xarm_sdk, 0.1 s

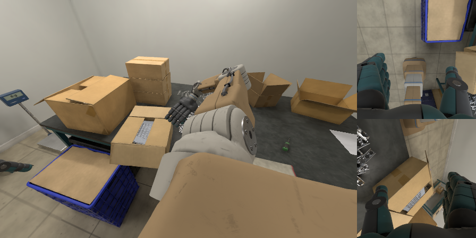R 218 -698 252, 41 54 -74, 17 74 65, 156, tips 0 -96 181, 43 93 184, 14 93 184, -14 93 184, -43 93 184. L 636 -53 385, 0 0 -100, 0 -100 0, 156, tips 0 97 180, 43 -93 183, 14 -93 183, -14 -93 183, -43 -93 183. Camera 42 -91 790, 21 -74 -64, -96 -28 0
right.set_servo_cartesian([218.0, -698.2, 252.4, 138.7, 12.0, 156.6])
right.set_gripper_position(850)
right.move_thumb(0.0, -95.9, 180.6)
right.move_index(42.7, 92.9, 183.7)
right.move_middle(14.2, 92.9, 183.7)
right.move_ring(-14.2, 92.9, 183.7)
right.move_little(-42.7, 92.9, 183.7)
left.set_servo_cartesian([636.2, -53.1, 384.7, -179.8, 0.2, 0.1])
left.set_gripper_position(850)
left.move_thumb(0.0, 96.6, 180.2)
left.move_index(42.7, -93.4, 183.4)
left.move_middle(14.2, -93.4, 183.4)
left.move_ring(-14.2, -93.4, 183.4)
left.move_little(-42.7, -93.4, 183.4)

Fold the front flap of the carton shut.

right.set_servo_cartesian([212.8, -659.5, 225.1, 131.1, 12.5, 150.4])
right.move_thumb(0.0, -95.8, 180.6)
right.move_index(42.7, 92.8, 183.7)
right.move_middle(14.2, 92.8, 183.7)
right.move_ring(-14.2, 92.8, 183.7)
right.move_little(-42.7, 92.8, 183.7)
left.set_servo_cartesian([636.4, -53.0, 384.8, -179.9, 0.1, 0.1])
